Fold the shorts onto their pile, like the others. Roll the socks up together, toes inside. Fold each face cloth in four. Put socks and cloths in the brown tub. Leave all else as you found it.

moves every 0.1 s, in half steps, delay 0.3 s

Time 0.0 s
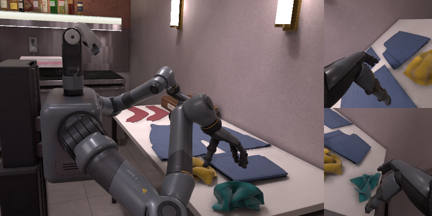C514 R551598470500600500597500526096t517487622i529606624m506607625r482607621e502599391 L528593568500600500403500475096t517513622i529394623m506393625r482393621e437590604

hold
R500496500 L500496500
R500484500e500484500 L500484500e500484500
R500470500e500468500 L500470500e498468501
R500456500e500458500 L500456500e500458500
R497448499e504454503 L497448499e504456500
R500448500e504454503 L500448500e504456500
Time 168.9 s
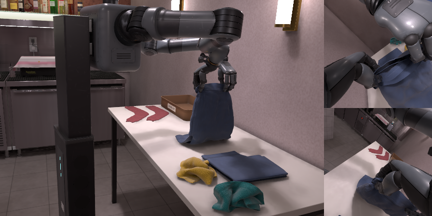C514 R545561588500600500459500591000t515545621i525558624m506559624r487554622e546490482 L577561600501600497458504591002t517459621i525441624m506440625r487447622e483515646

hold
L501498497
hold
hold
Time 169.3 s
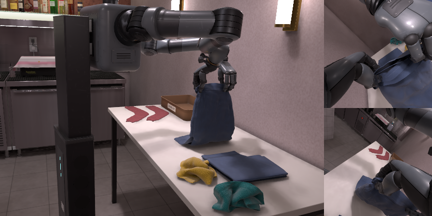C514 R545561588500600500459500591000t515545621i525558624m506559624r487554622e546490482 L577561601501600496458504591002t517459621i525441624m506440625r487447622e482515646

hold
hold
L499498498
hold
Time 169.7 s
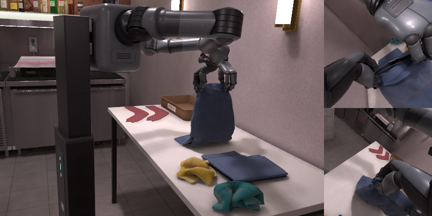C514 R545561588500600500459500591000t515545621i525558624m506559624r487554622e546490482 L577561600501600496458504591002t517459621i525441624m506440625r487447622e483515646

L498498501
R498500501 L497498504 B500500499
B501500497
R496498502 L496498502500498500500 B501500495
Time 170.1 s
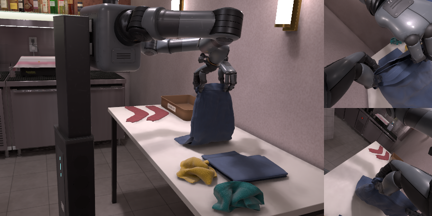C514 R545561588500600500459500591000t515545621i525558624m506559624r487554622e546490482 L577560600501600496458504591002t517459621i525441624m506440625r487447622e483515646

R496498502500498500500 L496498502 B501500493
R495500503 L494500505 B502500492
R494500505500498500500 L493498508500498500500 B502500491
R491500509500498500500 L490498512 B502500490
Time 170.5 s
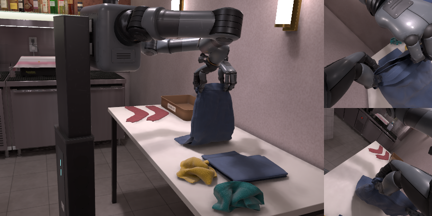C514 R545561588500600500460500591000t515545621i525558624m506559624r487554622e546490481 L577560600502600496458504591002t517459621i525441624m506440625r487447622e483515646

R490498512500496500500 L489498514500496500500 B503500489
R488498511500496500500 L488498515500496500500 B503500488
R488498513500496500500 L488500520500496500500e485496523 B503500486
R487500513500496500500 L485500519500496500500e483498524 B504500485
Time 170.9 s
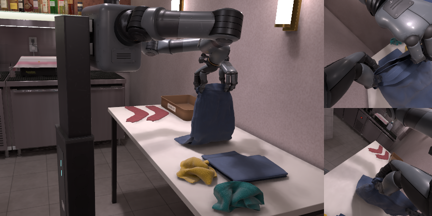C514 R546561586500600500460500592000t515545621i525558624m506559624r487554622e545491480 L578560598501600496459504591002t517459621i525441624m506440625r487447622e484516648

R486500516500494500500 L484498522500496500500 B504500484
R485500519500494500500 L484500526500494500500 B504500483
R485498519500494500500 L480498528500494500500 B504500482
R483498520500494500500e510500520 L479498529500494500500 B505500481
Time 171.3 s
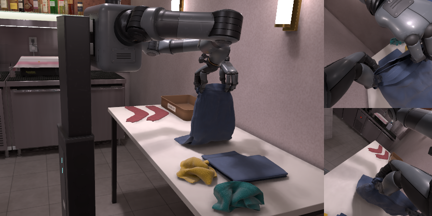C514 R546561586500600500461500592000t515545621i525558624m506559624r487554622e545492479 L578560598501600497460504591002t517459621i525441624m506440625r487447622e486516651

R482498522500494500500e511502521 L480498530500492500500 B505500480
R481500525500492500500e513502525 L479500533500492500500 B505500479
R481500525500492500500e512504523 L479498533500494500500 B505500479
R479500526500492500500 L477500534500494500500 B506500478
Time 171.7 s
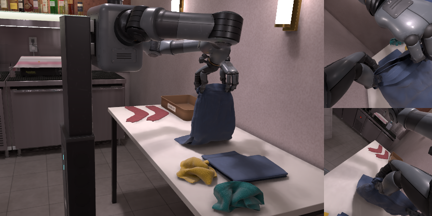C514 R546561585500600500462500592000t515545621i525558624m506559624r487554622e545493478 L578560596502600496461504592002t517459621i525441624m506440625r487447622e488518655

R478498527502492499500 L476498537500492500500 B506500477
R479498529502492499500 L475498539500490500500 B506500476
R479498529500490500500 L475498539500490500500 B505500476
R479500529500490500500 L475500539501492502500 B506500476
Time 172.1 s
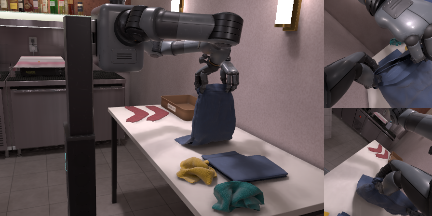C514 R546561584499600500462500593000t515545621i525558624m506559624r487554622e545494477 L578560596502600497461504592002t517459621i525441624m506440625r487447622e491519659

R477500530500492500500 L473500540501492502500 B506500476
R478500531500492500500 L474498542500490500500 B506500475
R478498531500490500500 L474500542500490500500 B506500475
R476498532500490500500 L472498543500492500500 B506500475
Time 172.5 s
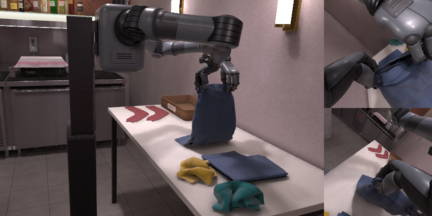C514 R546561584500600500462500593000t515545621i525558624m506559625r487554622e544496476 L579560595502600497461504592002t517459621i525441624m506440625r487447622e493519663

R476498532500490500500 L472498543500492500500 B506500476
R476500532500490500500 L472498543498490501500e461486533 B506500476
R478500531500490500500 L474498542500490500500 B506500476
R477500530500490500500 L474500542500490500500 B506500475
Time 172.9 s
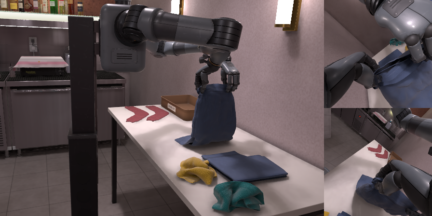C514 R547561584500600500463500593000t515545621i525558624m506559625r487554622e544498476 L579560595502600497462504592002t517459621i525441624m506440625r487447622e496519667

R477500530500490500500e513496529 L474500542501492502500 B506500476
R479498529500492500500e512496528 L476498541500492500500 B506500477
R480498530500492500500 L475498539500490500500 B505500478
R478498531502490499500 L473498540500490500500 B505500478
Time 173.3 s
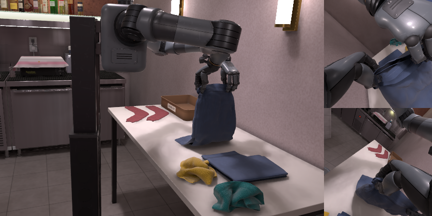C514 R546561584499600500463500593000t515545621i525558624m506559625r487554622e543499476 L579560595502600496461504592002t517459621i525441624m506440625r487447622e497517671

R477500530502490499500 L475498539500492500500 B505500478
R480500528500492500500 L477498539500492500500 B505500479
R482500527500492500500 L478500536501492502500 B505500480
R482498527500492500500 L480500535501492502500 B505500481
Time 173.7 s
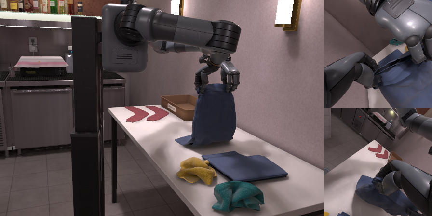C514 R546561584500600500462500593000t515545621i525558624m506559625r487554622e543500476 L579560595502600496461504592002t517459621i525441624m506440625r487447622e499514674

R481498525500492500500 L480500535500492500500 B505500482
R483500524500492500500 L481498534500494500500 B504500483
R483500524500492500500 L480498532500494500500 B504500485
R484498522500494500500 L481498530500494500500 B504500486
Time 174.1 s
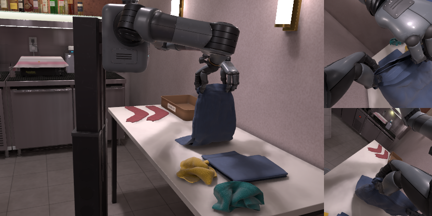C514 R546561585500600500462500593000t515545621i525558624m506559624r487554622e542501476 L578560596501600497461504592002t517459621i525441624m506440625r487447622e500510676

R485498519500494500500 L483500529500494500500 B503500487
R487500518500494500500 L485500523500494500500 B503500487
R488500517500496500500 L486498521500494500500 B503500489
R489498514500496500500 L488498520500496500500 B503500490
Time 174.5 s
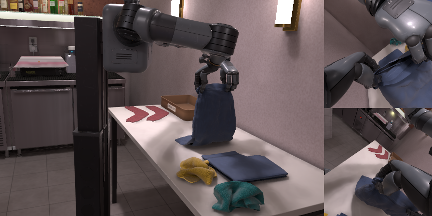C514 R546561586499600500461500592000t515545621i525558624m506559624r487554622e542502477 L578560597502600496460504592002t517459621i525441624m506440625r487447622e501504677

R491500513500496500500 L490498521500496500500 B502500492
R493500513502496499500 L491500518 B501500493
R492500511500496500500 L491500513500498500500 B501500494
R491498509500496500500 L492498511500498500500 B501500496
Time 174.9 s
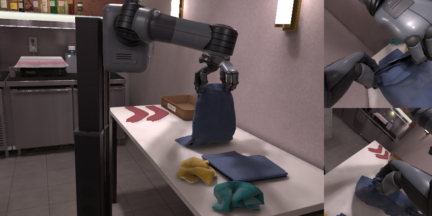C514 R546561586499600500461500592000t515545621i525558624m506559624r487554622e541502478 L578560598502600496460504591002t517459621i525441624m506440625r487447622e501499678

R495498507 L494498510500498500500 B501500497
R498500505 L497498508500498500500
R498500505500498500500 L496498506500498500500
R497498504 L496500506
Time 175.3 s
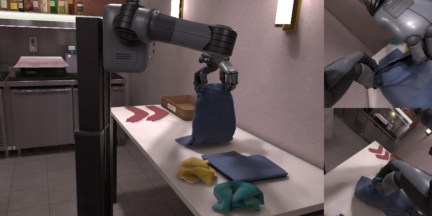C514 R546561587499600500460500592000t515545621i525558624m506559624r487554622e541503479 L578560599502600496460504591002t517459621i525441624m506440625r487447622e501495678

hold
R498500501
L500498500
hold
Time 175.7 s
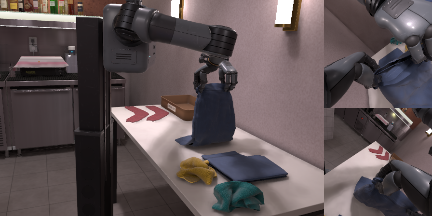C514 R546561588499600500459499591000t515545621i525558624m506559624r487554622e541503480 L577560600502600496459504591002t517459621i525441624m506440625r487447622e500493678

hold
hold
R507494483 L509494482
R516488465500502500500 L519488466
R520484456 L522486460500502500500
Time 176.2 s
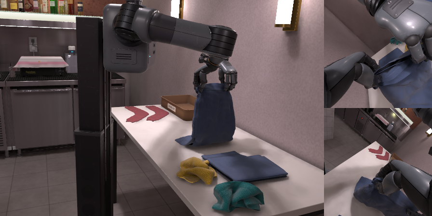C514 R545561588499600500459499591000t515545621i525558624m506559624r487554622e541503480 L577560600502600496458504591002t517459621i525441624m506440625r487447622e500493679

R522486455500502500500 L521488458
R520488456 L521490458
R520488459500502500500 L522490460500502500500
R518492460498504501500 L520492461
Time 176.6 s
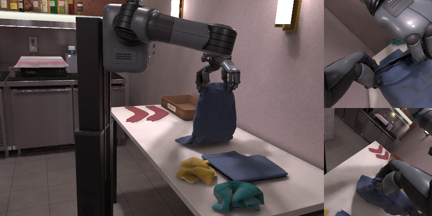C514 R548559582500600500460499592000t515545621i525558624m506559624r487554622e540502475 L580559595502600496459504591002t517459621i525441624m506440625r487447622e504499677

R517494458 L520494459
R518496455 L520496456
R520498454499500498500e486492471 L520496456
R519498457e486488471 L520496456
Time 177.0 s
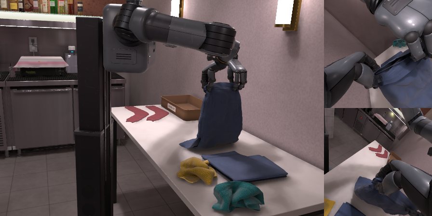C514 R553557573500600500462500592000t515545621i525558624m506559625r487554622e537501468 L585557586501600496460504592002t517459621i525441624m506440625r487447622e513506673

R519498457500500500500 L520496459
R519498457 L520498459
R519498457 L520498456
R518500455 L520498454
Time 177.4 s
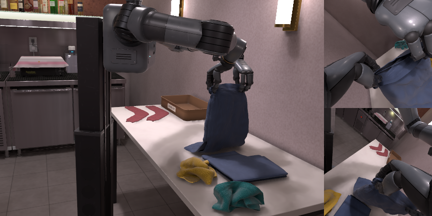C514 R557556563500600500462500593000t515545621i525558624m506559625r487554622e534499461 L589556576501600497460504592002t517459621i525441624m506440625r487447622e521512667

R518498455 L520498456
R518498455 L519498457
R518500455 L517498458
R517500458 L517498458
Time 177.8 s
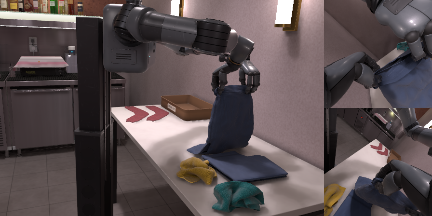C514 R562556554500600500462500593000t515545621i525558624m506559625r487554622e530499456 L594556567501600497460503592002t517459621i525441624m506440625r487447622e528516660

R516500456e487490484 L519500457
R516502456 L518500455
R518502455 L518502455
R516504456 L518504455
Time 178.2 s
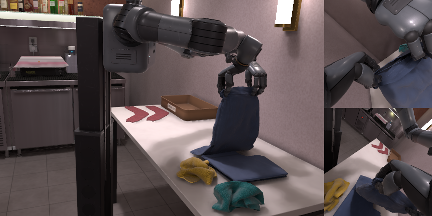C514 R566556544500600500462500593000t515545621i525558624m506559625r487554622e527499452 L598556557501600497460503592002t517459621i525441624m506440625r487447622e534518652

R518506455 L518504455
R516506456 L517506458
R516506456 L517506458
R516508456 L516506456
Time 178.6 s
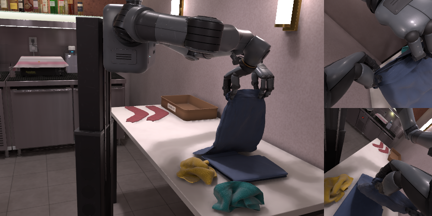C514 R570557535500600500462500593000t515545621i525558624m506559625r487554622e524498448 L602557548501600497461503592002t517459621i525441624m506440625r487447622e540520644

R516508456 L518506455
R518508455 L518508455
R516508456e491492491 L516508456
R516508456 L517508458
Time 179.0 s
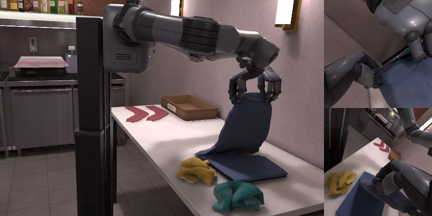C514 R574558525500600500462500593000t515545621i525558624m506559625r487554622e521499446 L606558538501600497460503592002t517459621i525441624m506440625r487447622e544520635

R516508456 L517508458
R514512457 L516510456
R516512456 L516510456
R516512456 L517512458
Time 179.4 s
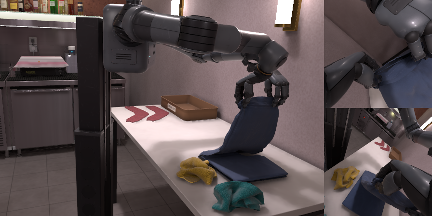C514 R578560516500600500462500593000t515545621i525558624m506559625r487554622e520498444 L610560529501600497460503592002t517459621i525441624m506440625r487447622e548521625

R513510460 L514512462500500500500
R508506476 L508506476
hold
hold
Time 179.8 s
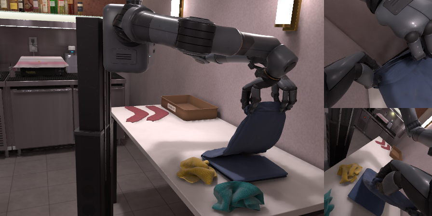C514 R581563506500600500462500593000t515545621i525558624m506559625r487554622e518499443 L613563519502600497461503592002t517459621i525441624m506440625r487447622e550520614

hold
R498500501
hold
hold
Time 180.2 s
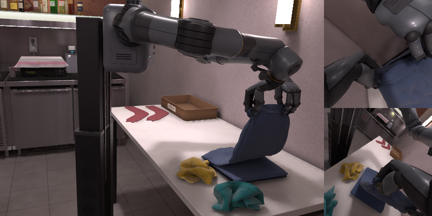C514 R582564503500600500462500593000t515545621i525558624m506559625r487554622e518500443 L615564516501600497460503592002t517459621i525441624m506440625r487447622e550520611

hold
hold
hold
hold
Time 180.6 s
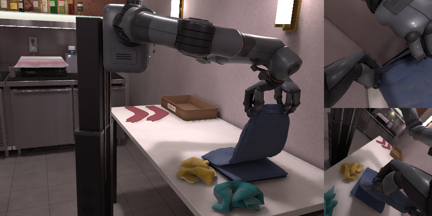C514 R582564503500600500462500593000t515545621i525558624m506559625r487554622e518500443 L614564516502600497460503592002t517459621i525441624m506440625r487447622e550520611

R509498478 L509500478
R519498457 L518500455
R520500452 L520498452
R515502459 L516500461
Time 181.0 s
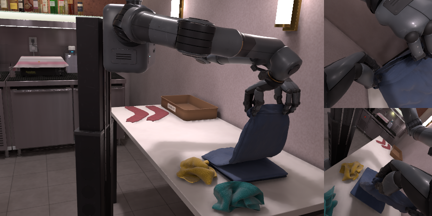C514 R582564503500600500462500593000t515545621i525558624m506559625r487554622e518500443 L614564516502600497460503592002t517459621i525441624m506440625r487447622e550520611

R510500470 L511500472
R507498483 L507500483
R504498491499500498500 L504500491
R501500497 L503500496
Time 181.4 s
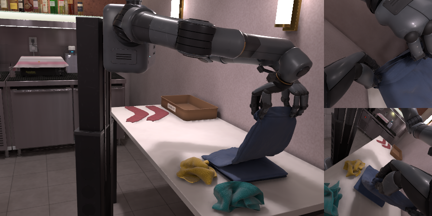C514 R586564495500600500462500593000t515545621i525558624m506559625r487554622e518500443 L618564508501600497460503592002t517459621i525441624m506440625r487447622e551517599

R496508504e496496497 L496508504498502501500
R491516513e500498500 L492516515
R489518523 L490520525
R485520532 L487518531
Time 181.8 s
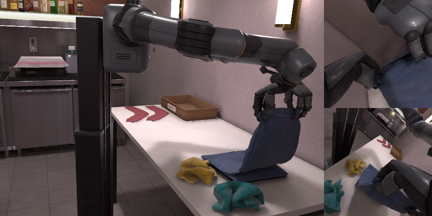C514 R587564491500600500462500593000t515545621i525558624m506559625r487554622e518500443 L620564504502600497460503592002t517459621i525441624m506440625r487447622e551516595

R485514537 L485514537
R483510538 L484510539e498512550
R480508541 L483506542
R478506545 L480506546500500500500
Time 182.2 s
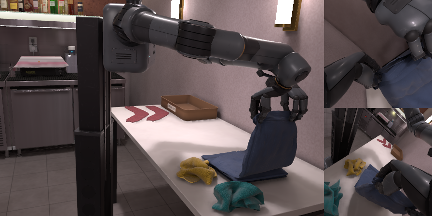C514 R585569496500600500462500593000t515545621i525558624m506559625r487554622e518501443 L617568509501600496461504592002t517459621i525441624m506440625r487447622e550519601

R480504548 L480504548
R479506551 L479504551
R478506549e504500504 L480506550500500500500
R480508546e508500507 L481510547
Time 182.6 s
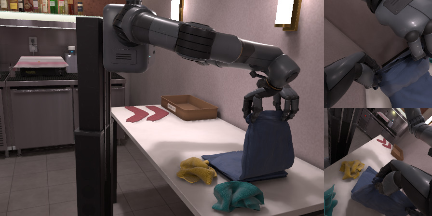C514 R582570505500600500462500593000t515545621i525558624m506559625r487554622e518503444 L614571518501600496461504592002t517459621i525441624m506440625r487447622e549522612

R481512543e505506506 L482512545
R479516542e506510508 L481514543
R481518543e507512510 L483516542
R481520543e508514512 L483520542
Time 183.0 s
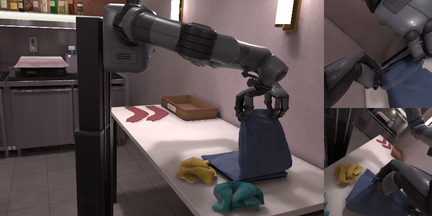C514 R577572515500600500462501593000t515545621i525558624m506559625r487554622e520503445 L609572528502600496461504592002t517459621i525441624m506440625r487447622e546525624

R481524543e508514512 L481524543
R480524541e509514513 L483524542
R484524539e509514513 L485526541
R483526538 L484526539
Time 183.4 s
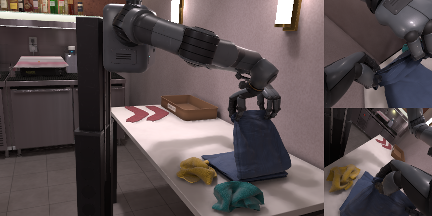C514 R573576525500600500462500593000t515545621i525558624m506559625r487554622e521506447 L605576538501600496461504592002t517459621i525441624m506440625r487447622e542527633

R484526535 L484528535
R485528532 L486528534
R485530532 L486530534
R485530532 L488530533
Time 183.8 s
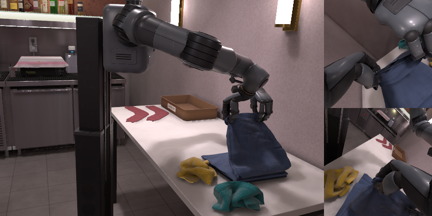C514 R570582533500600500462500593000t515545621i525558624m506559625r487554622e524509451 L602582546501600496461504592002t517459621i525441624m506440625r487447622e537529641

R485532532 L487532531502500499500
R487534531 L487534531
R486534530 L486534530
R487536527 L488536529
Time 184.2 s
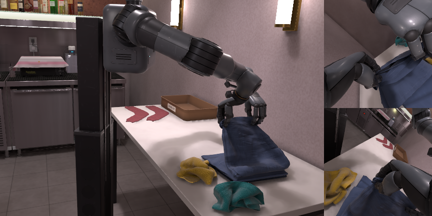C514 R566588541500600500462500592000t515545621i525558624m506559625r487554622e525513454 L599588554501600496461504592002t517459621i525441624m506440625r487447622e532530646

R489534523e505516520 L490534525
R488534521e505514520 L491534522
R492532520e505516518 L492532520
R493532517e502518517 L492532520
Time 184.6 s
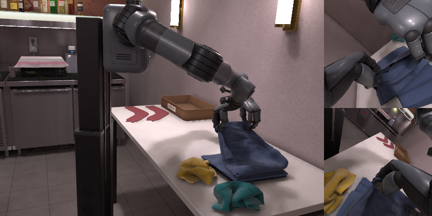C514 R564596547500600500462500592000t515545621i525558624m506559625r487554622e527518459 L596596560502600496461504592002t517459621i525441624m506440625r487447622e528532649

R492532515e501518515 L493530517
R494530514e501516515 L495530516
R494530514e499516516 L494530514
R493530513e499516516 L495528512
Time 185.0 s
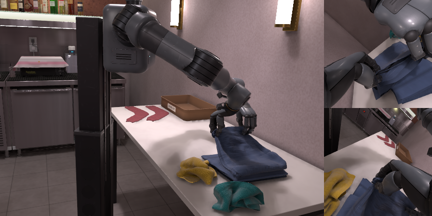C514 R562603552500600500462500593000t515545621i525558624m506559625r487554622e528522463 L594603565502600496461504592002t517459621i525441624m506440625r487447622e525533651

R494530510 L495530512
R495528512 L495530512
R496526511 L496528511
R496528509 L496526509
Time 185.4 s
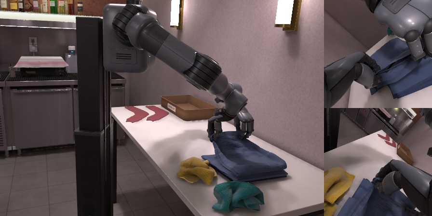C514 R561610555500600500462500593000t515545621i525558624m506559625r487554622e528525467 L593610568502600497461504592002t517459621i525441624m506440625r487447622e523535651

R496528504 L496526506
R497526504 L498526505
R499516503 L499516503
hold
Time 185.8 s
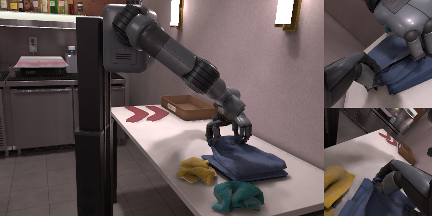C514 R560616557500600500462500593000t515545621i525558624m506559625r487554622e527529470 L592616570502600496461504592002t517459621i525441624m506440625r487447622e522536651

hold
hold
hold
R498504496 L500506496
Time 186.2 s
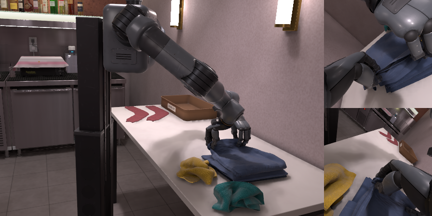C514 R560620558500600500462500593000t515545621i525558624m506559625r487554622e527531472 L592620571502600496461504592002t517459621i525441624m506440625r487447622e522538650

R498512492 L498512492
R499516489 L498514492
R497514490 L499514494
R498512492 L500514491
R498512492 L500512491
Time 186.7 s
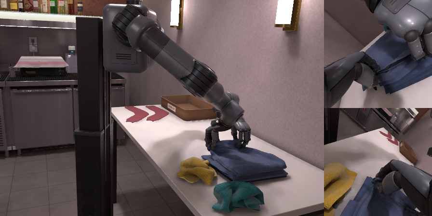C514 R559622557500600500462500593000t515545621i525558624m506559625r487554622e526531472 L591621570502600496461504592002t517459621i525441624m506440625r487447622e522538649

R497508495 L500508496501500502500
hold
hold
hold
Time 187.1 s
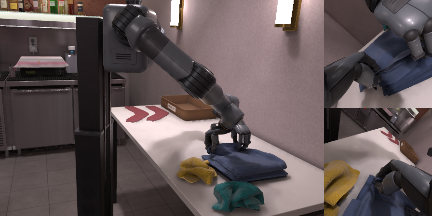C514 R559624555500600500462500593000t515545621i525558624m506559625r487554622e525533472 L591624568501600497461504592002t517459621i525441624m506440625r487447621e522540647

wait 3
Rt505522489i499483493m500491496 Lt503479491i499517494m500509497
R500502500t503508497i499491497m500496498r500503499 Lt503483493i499515495m500508497
Rt502493502i500499500m500500499r499506499 L501500502t502488496i499511497m500506498r500498500
R499500503t502489503i500502500m500501500 L502502504t501499500i500504499m500502499r499494500
R499500503t502485503i501505500m500504500r499508500 Lt500508501i500496499m500497499r499490500
R499500503m500503501r500504500 L499500503499500498500t500506501i500498499m500499499r499494500
R499500503500502500500t501489500i501508500m500506500r500505500 L497500504t500511501i501492500m500494500r499492500
